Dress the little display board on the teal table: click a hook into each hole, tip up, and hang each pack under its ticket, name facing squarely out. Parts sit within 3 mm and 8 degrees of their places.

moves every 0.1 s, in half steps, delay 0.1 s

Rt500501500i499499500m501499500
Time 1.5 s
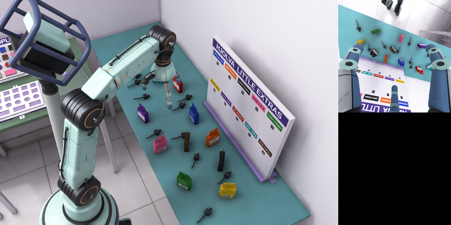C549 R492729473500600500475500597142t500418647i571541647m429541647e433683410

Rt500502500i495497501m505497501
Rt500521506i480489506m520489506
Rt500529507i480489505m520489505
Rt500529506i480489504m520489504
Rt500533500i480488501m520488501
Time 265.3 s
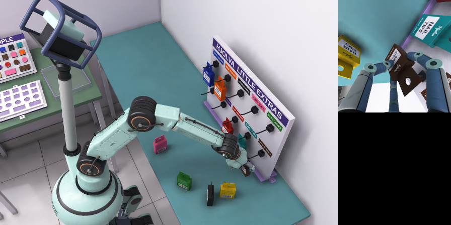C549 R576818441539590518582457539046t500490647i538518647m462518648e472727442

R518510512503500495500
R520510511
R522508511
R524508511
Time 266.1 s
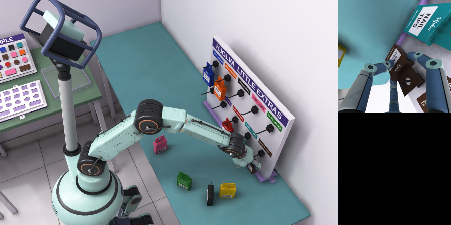C549 R585822446540589519581455538046t500490647i538518647m462518648e479733443

R511504504
R504506501
R500504500
R500502500
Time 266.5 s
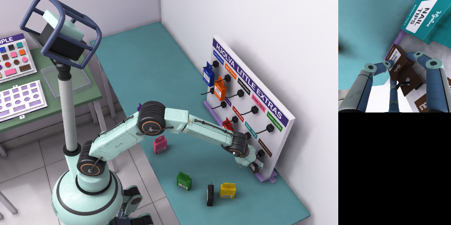C549 R587822447540589519581455538046t500490647i538518647m462518648e481735443

hold
hold
R498500500
R496500499
hold
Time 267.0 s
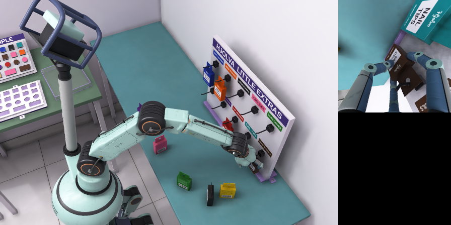C549 R587823447540589519581455538046t500490647i538518647m462518648e481735443

hold
hold
Ri514508500m486508500
Ri518511499m482511499
Ri519511499m481511499
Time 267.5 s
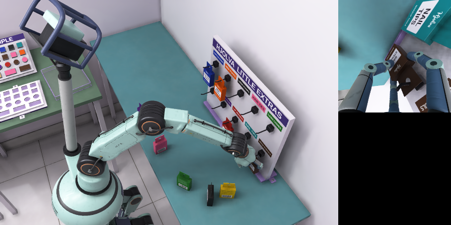C549 R587823447540589519581455538048t500490647i539519648m461519648e480734443

Ri508506499m492505499
Ri497501499m503500499
Ri493498500m507498500
Ri493498500m507498500
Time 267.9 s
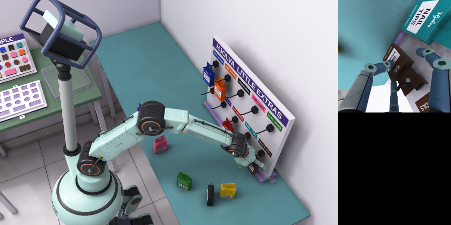C549 R587823447540589519581455538072t500490647i554529647m446528647e480734443

Ri496499500m504499500
hold
hold
hold
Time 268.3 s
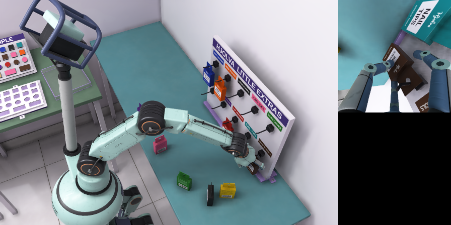C549 R587823447540589519581455538063t500490647i548527647m452527647e480734443

hold
hold
R491498495
R480496491
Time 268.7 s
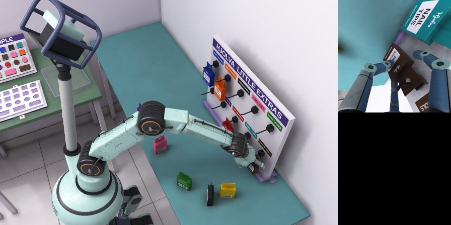C549 R587823447540589519581455538063t500490647i548527647m453527647e480734443

R472494486500502500500
R465492483
R454486476498506502500
R443482470499512504500
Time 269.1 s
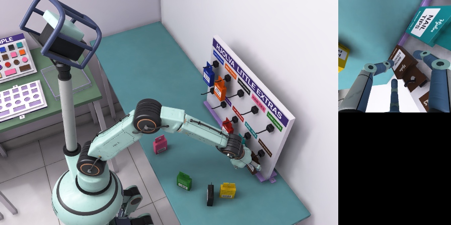C549 R581821444541589519581455537063t500490647i547527647m453527647e476730443

R425476460499518504500
R410472451499522504500
R403472446497526507500
R398478442497528508500
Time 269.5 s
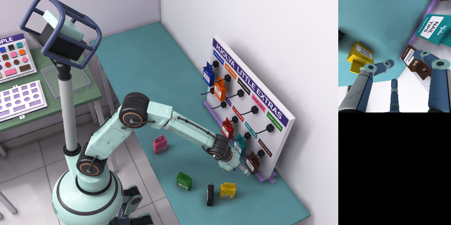C549 R566817435541590513586457528063t500490647i547527647m453527647e463720442

R398488442499530508500
R401496444499530508500
R414506450498530510500
R434516461499528510500
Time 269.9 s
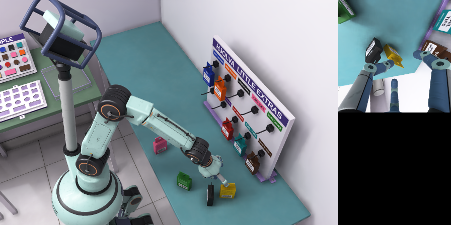C549 R544813423539592504592461508063t500490647i547527647m453527647e447712443

R460524478499522506500
R482524490499512504500
R496514499
R500506498500502502500
